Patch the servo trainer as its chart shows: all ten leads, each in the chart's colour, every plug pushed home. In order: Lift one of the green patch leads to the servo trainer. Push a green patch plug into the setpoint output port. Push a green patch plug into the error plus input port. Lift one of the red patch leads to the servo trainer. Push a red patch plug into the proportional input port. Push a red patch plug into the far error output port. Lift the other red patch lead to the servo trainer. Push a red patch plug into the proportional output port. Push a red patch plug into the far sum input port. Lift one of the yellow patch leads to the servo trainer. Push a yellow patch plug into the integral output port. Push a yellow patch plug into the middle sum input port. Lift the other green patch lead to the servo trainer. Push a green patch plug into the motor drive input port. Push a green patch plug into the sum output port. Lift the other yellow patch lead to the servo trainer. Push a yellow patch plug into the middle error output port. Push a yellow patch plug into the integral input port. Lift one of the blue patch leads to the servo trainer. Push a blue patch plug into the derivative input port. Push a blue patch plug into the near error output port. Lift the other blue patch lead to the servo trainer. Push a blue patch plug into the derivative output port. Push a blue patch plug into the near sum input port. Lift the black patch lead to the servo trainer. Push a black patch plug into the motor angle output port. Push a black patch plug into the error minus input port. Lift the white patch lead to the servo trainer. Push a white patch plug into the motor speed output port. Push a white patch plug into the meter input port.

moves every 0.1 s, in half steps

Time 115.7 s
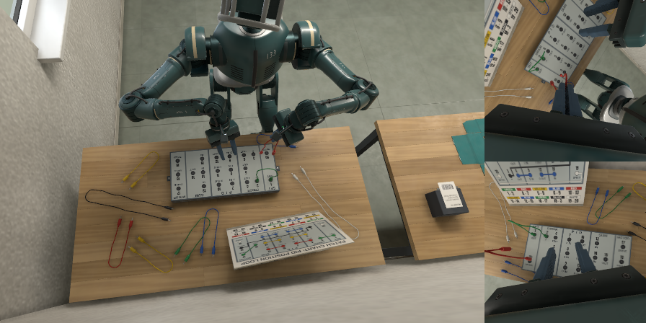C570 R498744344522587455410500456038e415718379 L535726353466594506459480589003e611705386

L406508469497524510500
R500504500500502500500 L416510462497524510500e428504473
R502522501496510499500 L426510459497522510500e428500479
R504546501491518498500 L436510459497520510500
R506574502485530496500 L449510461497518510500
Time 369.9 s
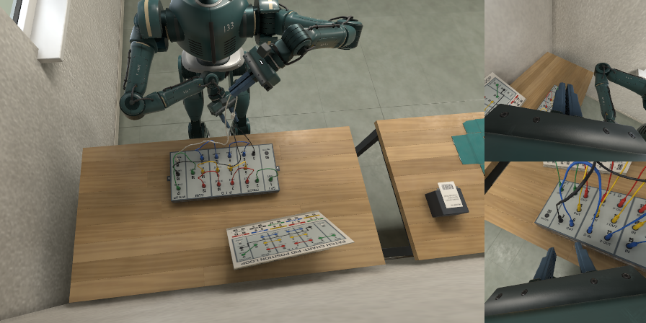C570 R504771391543577453426500433038e411723383 L503670363424551459455506589003e593676427

R596480485e590494493 L587556508e555554549
R593486467e574492498 L585558507
R591492453e566492502 L585560507
R583498450e559494505 L585562507
R569504455 L582564507
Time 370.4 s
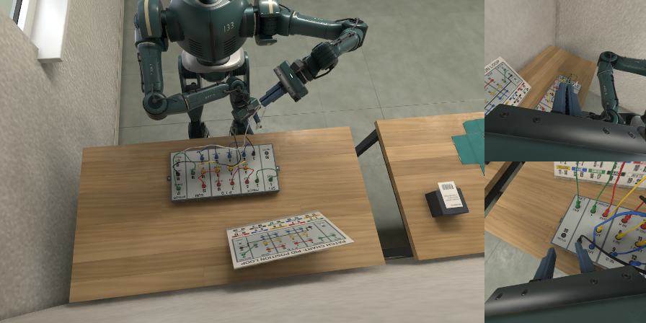C570 R528768381543577453426500433038e432721382 L526687365424551459456506590003e606690441

R549510465 L580568508
R531512476 L575570507
R514508488 L572572507
L570574507
R498500499 L561574506
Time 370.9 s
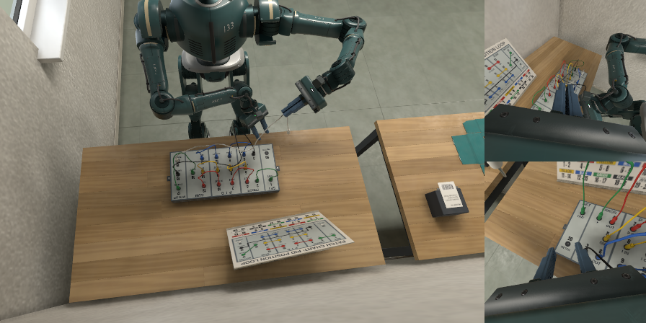C570 R534770377543577453426500433038e438722383 L546706367424551459456506589003e612701455

L549576505
L533576503
L520574500
L506572499
L493570500
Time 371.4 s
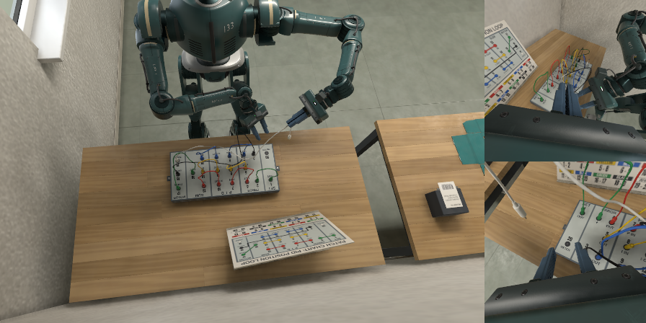C570 R534770377544577453426500433038e438722383 L552724368424551459456506589003e613705462

L478568499
L468564499500500500500e500504490
L460558497e499504484
L458546499e497504480
L473528499
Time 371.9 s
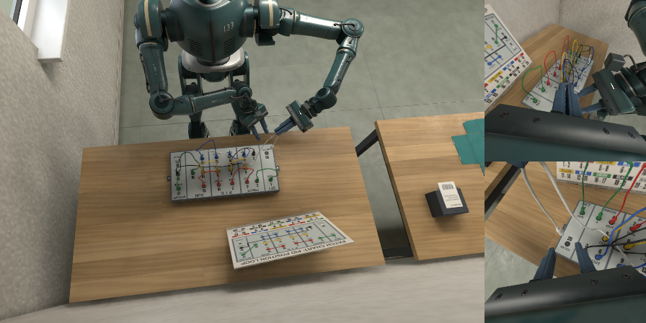C570 R534770377544577453426500433038e438722383 L543741367424551459456506589003e612707459

hold
hold
hold
hold
L484514498
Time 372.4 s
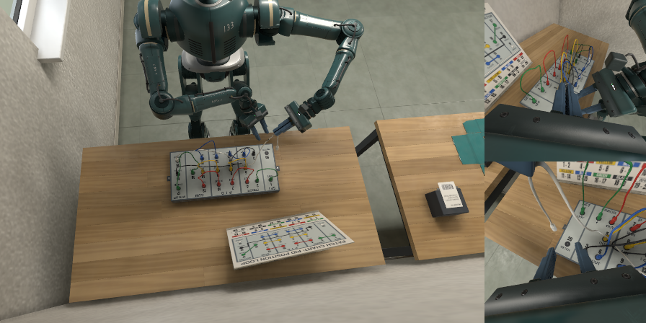C570 R534770377544576453426500433038e438722383 L542742367425551459456506589003e612707458

L467528497
L462530497
L470524497
L480518497
L486512499
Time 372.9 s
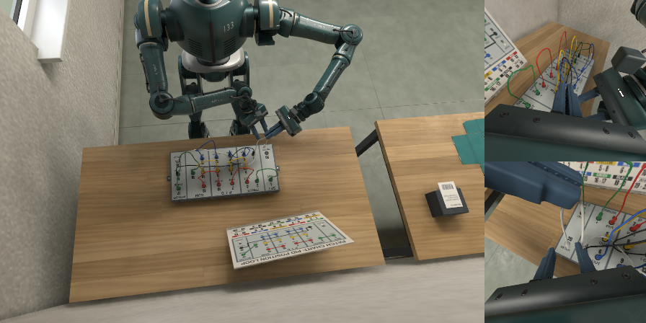C570 R534770377544577453426500433038e438722383 L534748366425551459456506589003e611709453

L493506500
hold
hold
hold
hold
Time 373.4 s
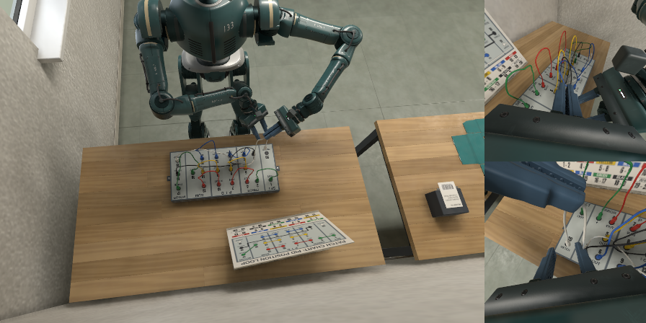C570 R534770377544576453426500433038e438722383 L534749366425551459456506589003e611709453

hold
hold
hold
hold
hold
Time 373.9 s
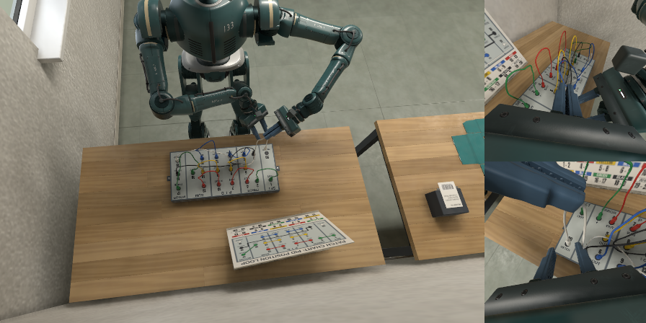C570 R534770377544576453426500433038e438722383 L534749366425551459456506589003e611709453

hold
hold
R503528492500500500496
R506554485500500500492
R512560481
R517552478
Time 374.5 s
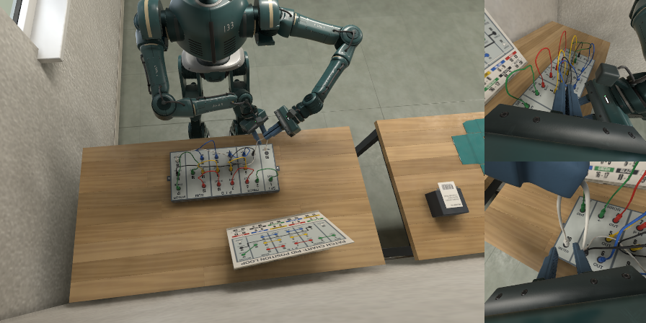C570 R535779374543577453426500433030e439727385 L534749366425551459456506589003e611709453

R521548476e520516510
R522542477
R514522485
R504508495
hold
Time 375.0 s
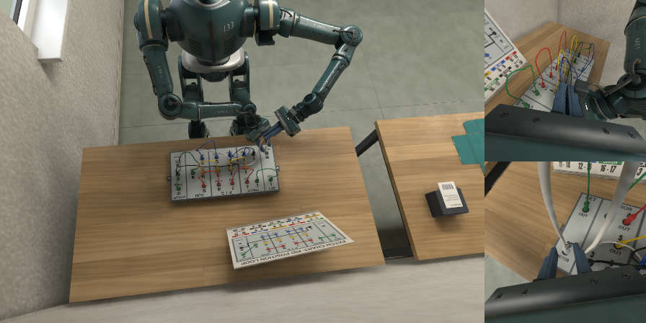C570 R539787369543576453426500433030e442730387 L534749366425551459456506589003e611709453

R500500500500500500470
hold
hold
hold
hold
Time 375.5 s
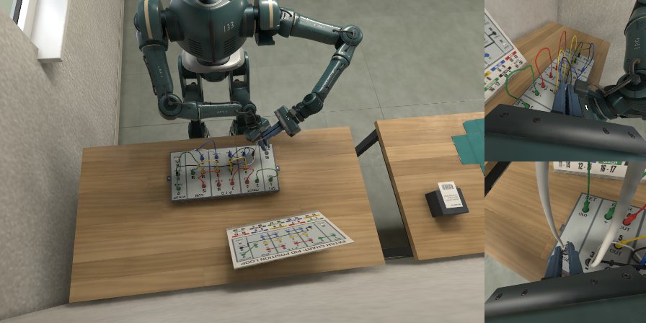C570 R539787369544576453426500433012e442730387 L534749366425551459456506589003e611709453

hold
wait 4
R507514500 L502516497
R514528501501500498500 L506532495
R512530501 L508540493
R503522500 L506538492499500502500
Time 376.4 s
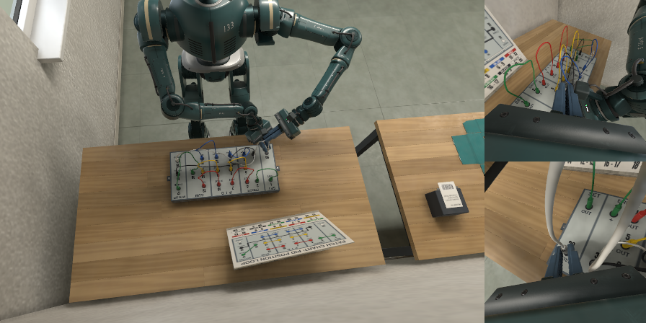C570 R541792370544577453426501433012e444733388 L535754365425551459456506589003e611711452

R500518500 L506538492
R500518500 L508536493
L504522495
hold
R500504500500500500500 L501500498
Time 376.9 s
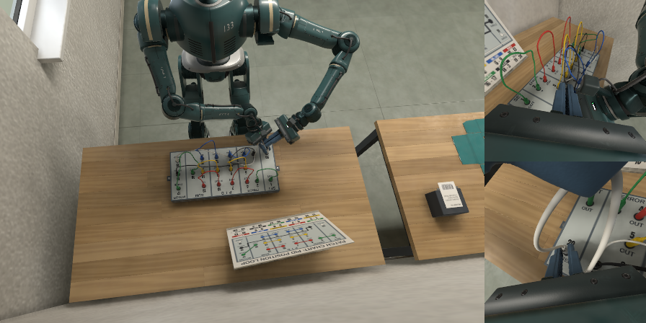C570 R541795369544576453426501433012e444734389 L536761364424551459456506589003e610714450

hold
hold
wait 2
R497512500
R497522500
R497528500
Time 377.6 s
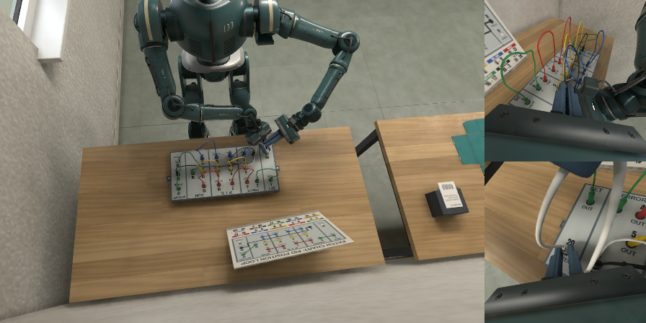C570 R541796369545575452426501432012e444735390 L536761364424551459456507589003e610714450

R497530500
hold
hold
R497512500
R497506500505500504518 L501502498502500501517
R496504502
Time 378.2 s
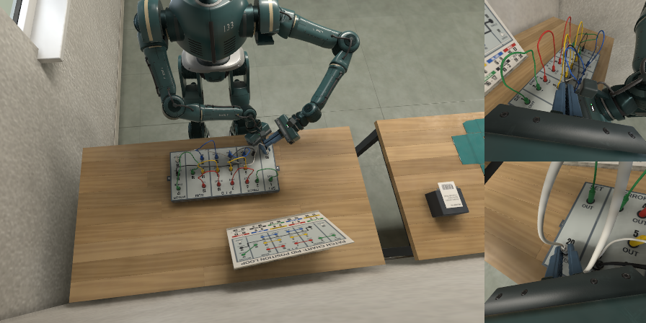C570 R541797369545575452426501432012e444737390 L536761364424551459456506589003e610714450

hold
hold
R500496500 L502498501
R494486508e496488492 L511492506
R485474516500500500510e487482488 L523484512e507486520
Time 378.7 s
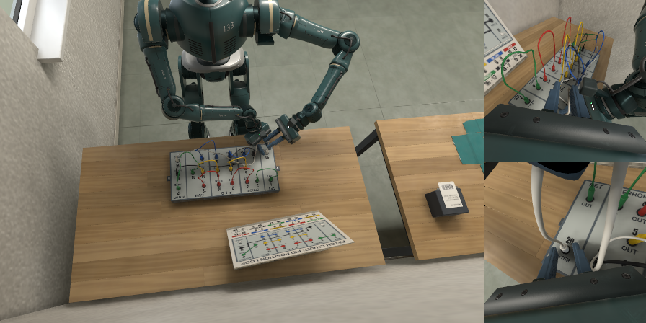C570 R540797370544576453426501432030e444736389 L537761364424551459456506589020e610714451

R474458525e475480484 L537474521
R465442533e469474481 L548468523501500498520
R463432539 L551472519505494496500
R460428540 L553478510510484493500
R462418534 L554486498517472488500
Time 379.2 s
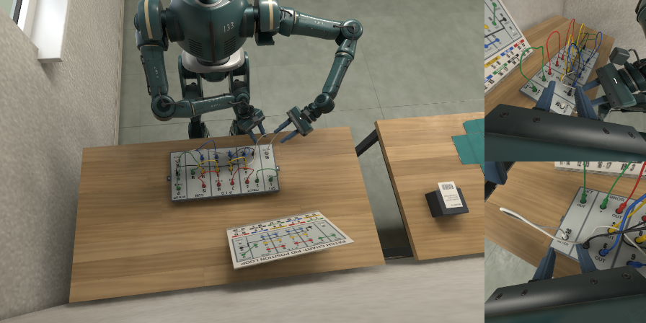C570 R531781379545576453426501432040e435729385 L549754369428554457451504587040e613709461

R464410528500502500500e479454484 L551492489522464484500
R468402519e484446485 L550496483523458482500
R472396511499502502500e485444486 L554498481523452482500
R474394508499504502500e488442489 L556496479519448484500
R472398507e484444491 L553494480512448487500
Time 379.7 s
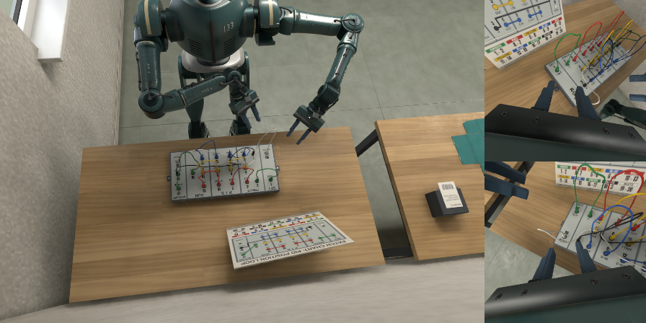C570 R523755385544576452425501434040e430715381 L563752365457572446421498561040e613706464

R458414499e468452493 L545494484507456490500
R441440485502502501500 L531496489503468492500
R420470470502504501500 L516496492501484496500
R405490460 L505498496501494498500
R397500457500502500500
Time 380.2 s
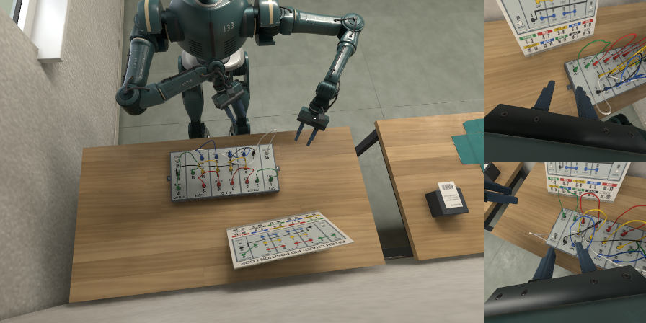C570 R505741380542576451424501435040e412709381 L571751362475576441408501540040e613706464

R400502457499502502500e382500526
R400502457e384496538
R397502457502504501500
R399502458
R399500458
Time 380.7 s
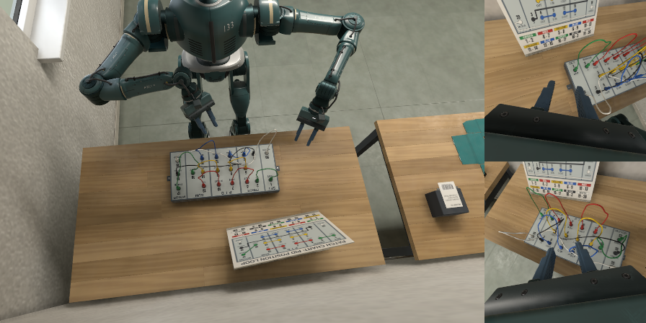C570 R478741368541577450422501437040e381709392 L570751362475577441408500540040e613705464

R396500462499502502500
R397502467
R396502469502504501500
R393502469
R395500470
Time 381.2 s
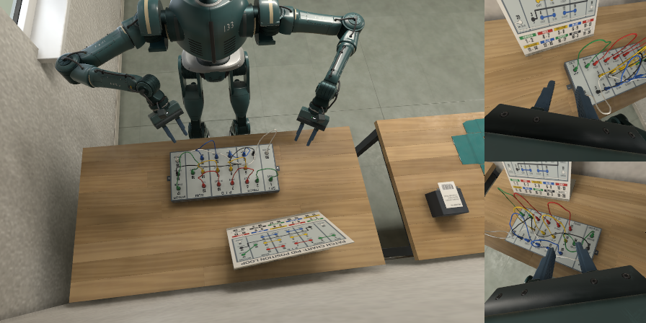C570 R452741360540577450421501439040e358709414 L570751362475576441408500540040e613705464

R393500472500502500500
R395500473
R398500473500502500500
R417502477
R440500483502502501500
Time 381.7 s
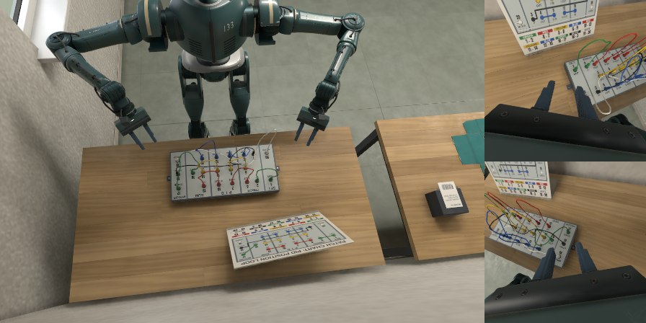C570 R422741352539576448420501440040e348707433 L570751362475576441408500540040e613705464

R469500491
hold
hold
hold
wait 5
R500502500
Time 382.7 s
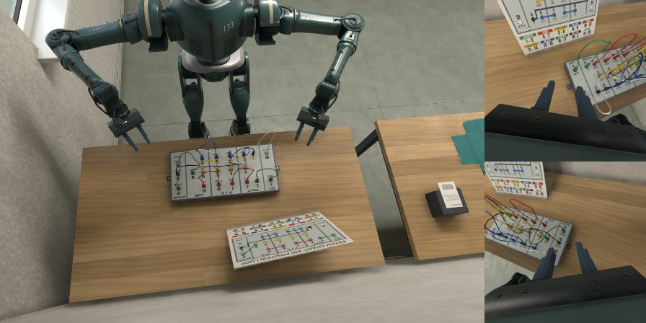C570 R418741351538577449420500441040e347706435 L570751362475577441408500540040e613705464

hold
hold
R500500500
hold
hold
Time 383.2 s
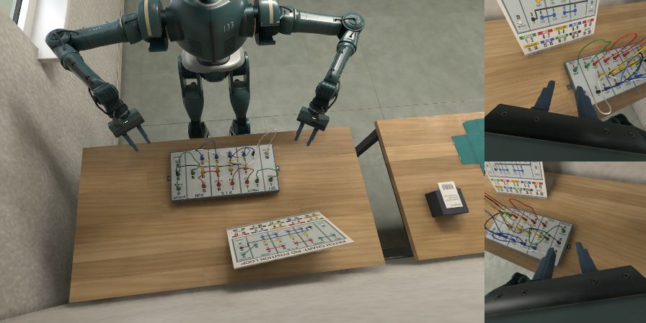C570 R418741351538577449420500441040e347706435 L570751362475577441408500540040e613705464

hold
hold
hold
hold
hold
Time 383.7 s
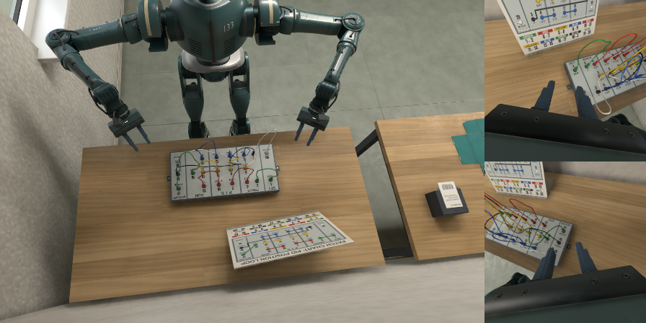C570 R418741351538577449420500441040e347706435 L570751362475577441408500540040e613705464

done
